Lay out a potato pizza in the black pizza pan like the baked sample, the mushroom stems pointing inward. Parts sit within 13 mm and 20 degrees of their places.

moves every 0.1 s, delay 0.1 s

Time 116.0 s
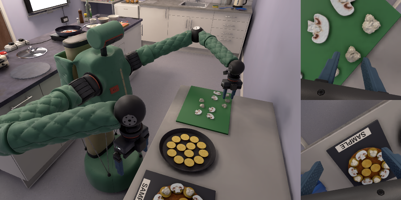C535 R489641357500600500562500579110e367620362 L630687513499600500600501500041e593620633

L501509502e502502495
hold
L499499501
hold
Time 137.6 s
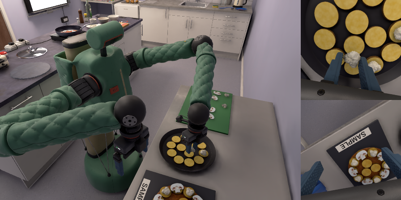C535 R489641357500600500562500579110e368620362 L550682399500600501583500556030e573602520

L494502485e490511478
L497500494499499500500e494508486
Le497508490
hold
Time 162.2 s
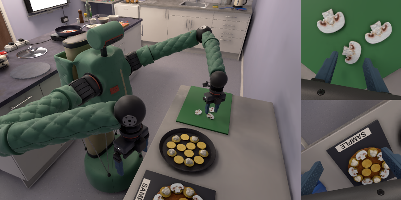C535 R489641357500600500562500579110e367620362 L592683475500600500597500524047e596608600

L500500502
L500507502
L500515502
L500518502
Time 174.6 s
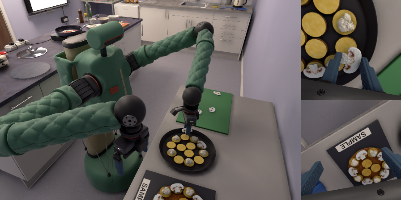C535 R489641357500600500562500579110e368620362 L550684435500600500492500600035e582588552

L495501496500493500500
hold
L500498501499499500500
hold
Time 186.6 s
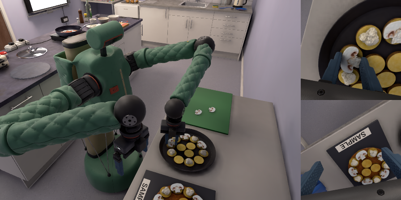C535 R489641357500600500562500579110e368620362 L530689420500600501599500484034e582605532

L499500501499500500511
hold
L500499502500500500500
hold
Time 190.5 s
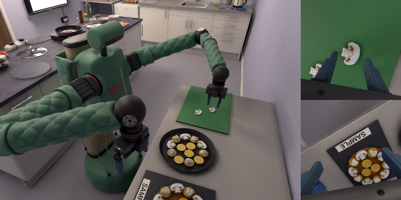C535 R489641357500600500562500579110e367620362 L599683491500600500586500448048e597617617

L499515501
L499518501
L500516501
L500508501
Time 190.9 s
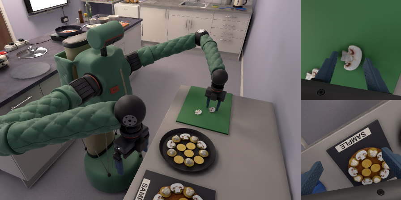C535 R489641357500600500562500579110e367620362 L599690491500600500586500448048e598620617

L499502501
L499499501
hold
L500499501500500500485
hold
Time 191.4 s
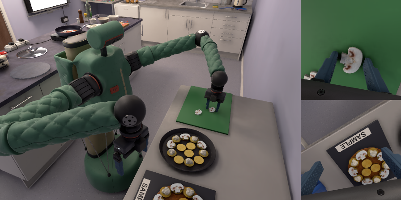C535 R489641357500600500562500579110e367620362 L599691490500600500586500448048e598620616

hold
hold
hold
hold
hold
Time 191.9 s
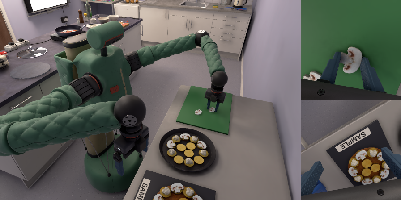C535 R489641357500600500562500579110e367620362 L599691490500600500586500448036e598620616

hold
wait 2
L500493502
L499487501e499494495
L497480496500501500500
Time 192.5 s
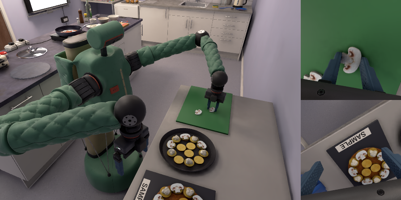C535 R489641357500600500562500579110e367620362 L599690491500600500586500448034e598620617

L494478488500502500500
L490479477500503500500
L486485468500503500500e503490462
L481489459500503500500e503490452
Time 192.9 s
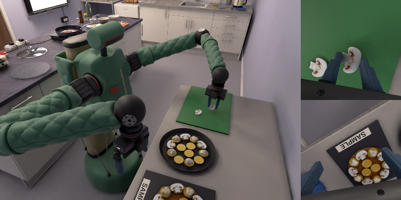C535 R489640357500600500562500579110e367620362 L596682484500600501584501446034e598615607

L479492454499503500500e502493447
L478496452499503500500e501496444
L479498452500503500500e500498444
L479499452500504500500e498500443
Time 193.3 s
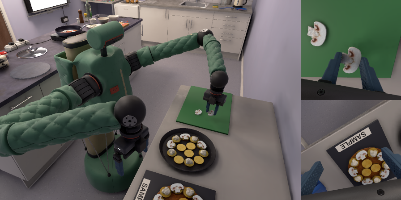C535 R489641357500600500562500579110e367620362 L588679464500600500582501442034e598611587

L478499453499504500500e496502444
L478498452499503499500e494502444
L478498452499503499500e492503444
L478499452499503500500e490504444
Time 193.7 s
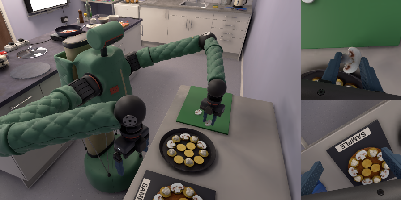C535 R489640357500600500562500579110e367620362 L579679443500600501579500438034e595610566

L478499452499503500500e488506444
L479499451499503500500e486507443
L479501452500503500500e484509445
L479503452500503500500e481510443
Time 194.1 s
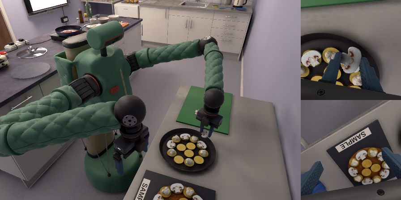C535 R489641357500600500562500579110e367620362 L571680422500600500576501435034e590611544

L479505454499503500500e480511447
L481506459499504500500
L485505467499504499500
L490504477
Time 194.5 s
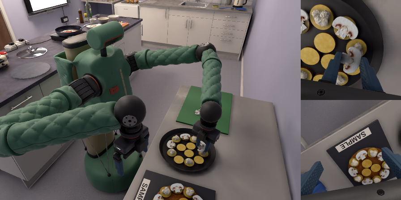C535 R489641357500600500562500579110e368620362 L563682403500600501572501431034e583614527

L493503486499502500500
L496501494
hold
hold
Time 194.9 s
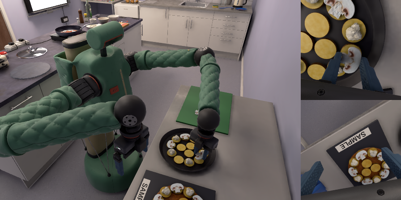C535 R489641357500600500562500579110e368620362 L560684397500600500571500429034e581616523

hold
L500506501
L500514501e498510490
L500515501
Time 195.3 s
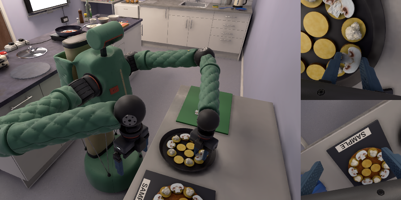C535 R489641357500600500562500579110e368620362 L560687397500600500571500429034e581617522

L500509501
L500505501
L499501502500500500510
hold
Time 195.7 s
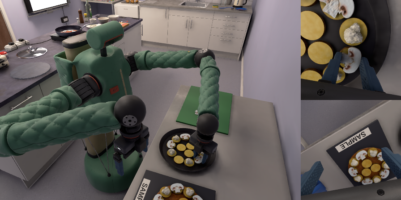C535 R489641357500600500562500579110e368620362 L560690397500600500571500429034e582618522

hold
L500498501
hold
hold
hold
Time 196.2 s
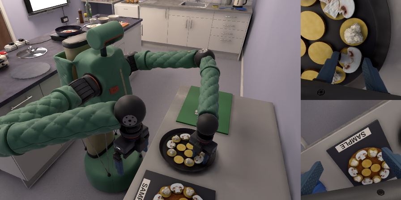C535 R489641357500600500562500579110e368620362 L560690397500600500571500429044e582618522

L500493501
L500487502
L501481508
L502479515500499500503
L505480526e506491517
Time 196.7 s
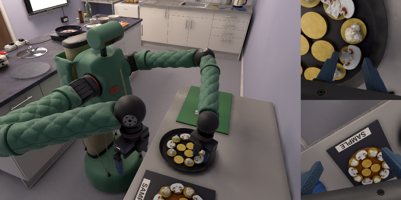C535 R489641357500600500562500579110e368620362 L560685399500600500571500429044e582615525

L506484537500499500500e511491526
L509489546500498500500e515494534
L510492552e517497540
L510497553500499500500e517500542
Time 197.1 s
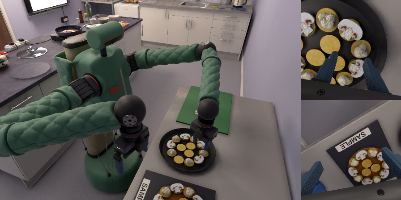C535 R489640357500600500562500579110e368620362 L563680414500600500572500431047e588610542

L510498553500499500500e516502542
L510499554501498500500e514501544
L509499554e512502544
L509498554e511503545
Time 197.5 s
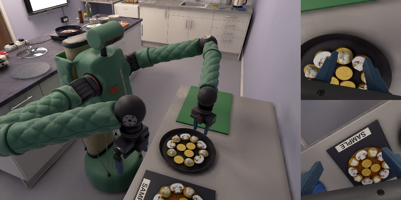C535 R489641357500600500562500579110e367620362 L567680436500600500574500432047e594609562

L510498554500499501500e510504547
L510500553500498501500e508505546
L510501554e506506547
L510502553501499500500e504507546
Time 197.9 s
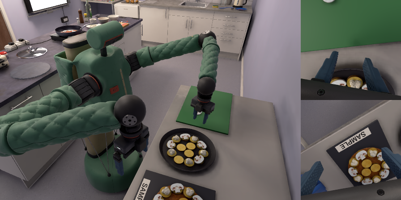C535 R489640357500600500562500579110e367620362 L572680458500600499575500434047e597609585

L510503553501499500500e503509546
L508504547500498500500e502511542
L507504539e500508534
L505504527e500507521
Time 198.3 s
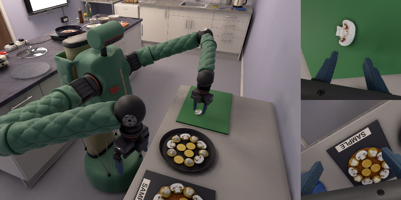C535 R489640357500600500562500579110e367620362 L575682478500600499576500435047e597612604

L503502518501499500500
L501501509
hold
hold
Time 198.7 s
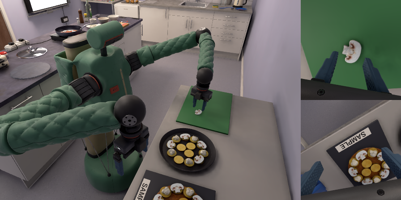C535 R489641357500600500562500579110e367620362 L576683484500600500577500436047e597613608

hold
L501507503
L501516503500501500500
L501519503
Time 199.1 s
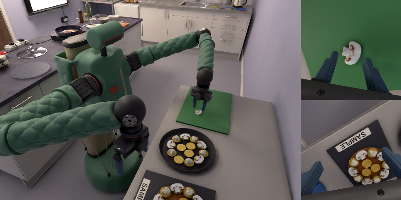C535 R489641357500600500562500579110e367620362 L577686485500600500577500436047e598615609

L501516501
L500509501
hold
hold
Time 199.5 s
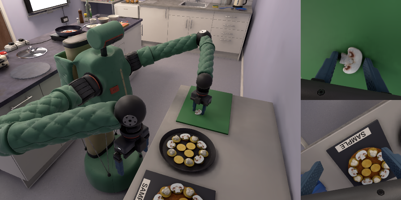C535 R489641357500600500562500579110e367620362 L577691485500600501576501435047e599617608

L500498501499501500486
L500499501
L500499502500500500500
hold
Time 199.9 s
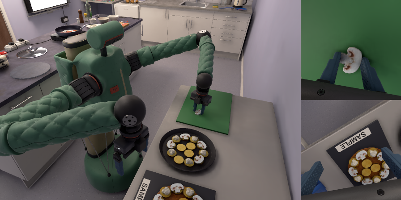C535 R489640357500600500562500579110e367620362 L577691485500600500576500435036e599618608

hold
hold
L499493501
L499487500500501500500e499494495
L497481495500506500500
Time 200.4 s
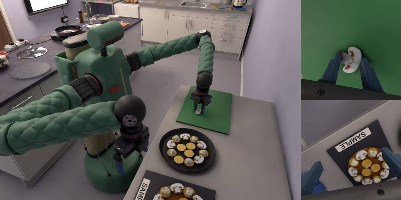C535 R489641357500600500562500579110e367620362 L577689485500600500576500435035e598616608

L494478488500511500500
L488480476500516500500
L483484466500519500500e501493457
L478489456500520500500e501494447
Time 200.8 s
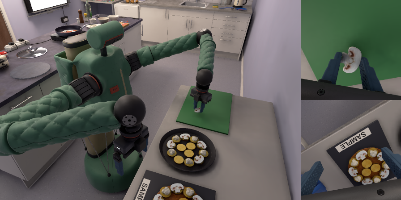C535 R489640357500600500562500579110e367620362 L573681475500600501561501420034e598613598

L476493451500520500500e500498441
L476497450499519500500e498502440
L476498450499520500500e496503440
L475498449499520500500e494506438
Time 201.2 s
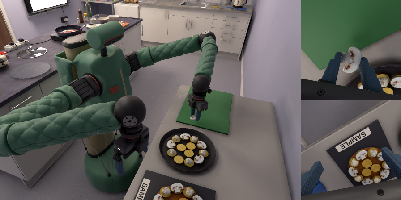C535 R489641357500600500562500579110e368620362 L563680454500600501535501406034e597611575

L475498450499520500500e492508440
L474499449499520500500e489508440
L475499448500520500500e486508439
L475500448500520500500e484510440
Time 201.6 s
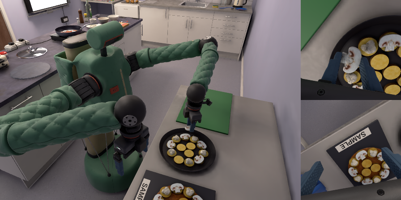C535 R489641357500600500562500579110e368620362 L553679432500600501507501400034e593612551

L476501450499519500500e482511443
L475503450499520500500e480513444
L475504451499520500500e478516444
L479506457499519500500e479517450
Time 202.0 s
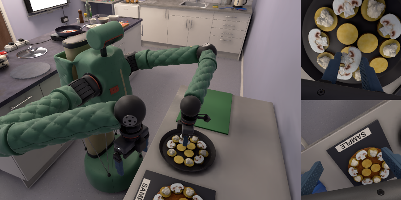C535 R489641357500600500562500579110e368620362 L542681410499600501478501402034e585616529

L483506464499519499500e481516459
L488505475499517499500e485514468
L492503485499513500500
L497500494499507500500
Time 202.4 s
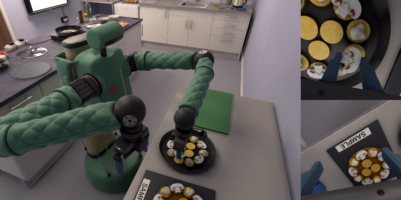C535 R489641357500600500562500579110e368620362 L537684398500600501456501410034e579620518

hold
hold
hold
L499506501
L499513502
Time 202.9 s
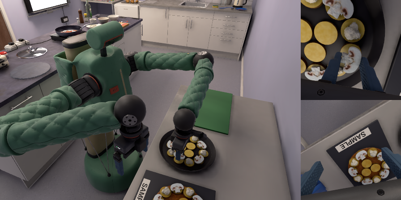C535 R489641357500600500562500579110e368620362 L537684397500600500454500411034e579621517

L499515502
L500510502
L500504501
L499500501500500500510
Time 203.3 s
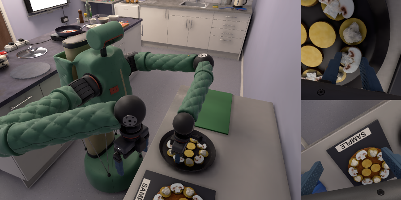C535 R489641357500600500562500579110e368620362 L537690398500600500454500411034e580624517

hold
hold
hold
hold
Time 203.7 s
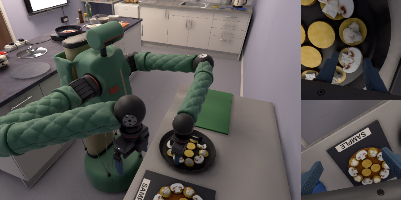C535 R489641357500600500562500579110e368620362 L537690397500600500454500411044e580624517

hold
L500491502e496498495
L501483502
L505474503
L512470505500500500540
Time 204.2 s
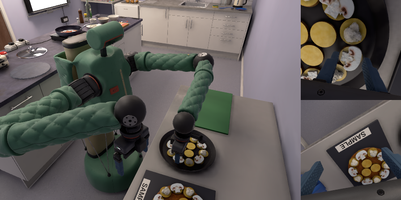C535 R489641357500600500562500579110e368620362 L537686398500600500454500411044e580621518

L523466508500500500540e502491508
L532465511500500500540e504489512
L536459512500500500540e504488513
L533456511500500500538e502488510
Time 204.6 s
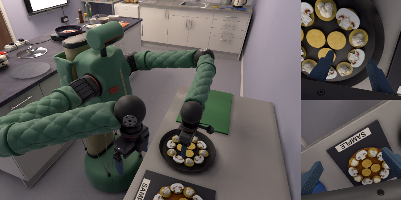C535 R489640357500600500562500579110e368619362 L547673401500600500454500411082e582615524

L534454511e501489509
L534457511e500489508
L535463512e501492508
L533468511e500494506
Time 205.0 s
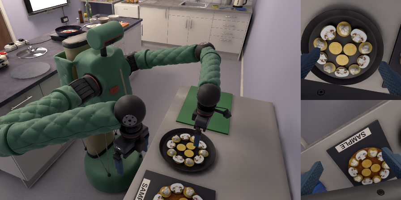C535 R489641357500600500562500579110e368620362 L561655405500600500454500411110e583608531

L525478509e500499501
L515486506e499501499
L507492503e498501495
hold
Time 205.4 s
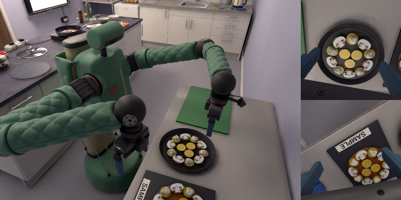C535 R489641357500600500562500579110e368620362 L571647408500600500454500411110e583606534

hold
L499499502
hold
hold
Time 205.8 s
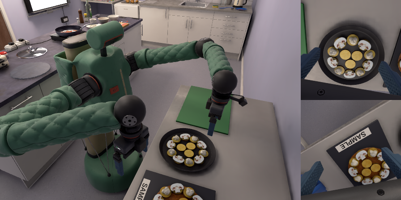C535 R489641357500600500562500579110e368620362 L571647408500600500454500411110e583606534

hold
hold
hold
hold
